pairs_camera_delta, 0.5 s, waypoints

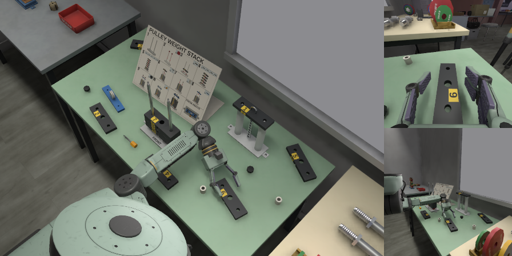R 139 230 1485, 44 89 -11, -88 39 -27, 75. Base. Camera 1418, -1 -57 -82

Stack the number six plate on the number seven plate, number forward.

position x=+5 y=+28 z=+26 rotation rx=+0.0 ry=-0.1 rz=+0.0
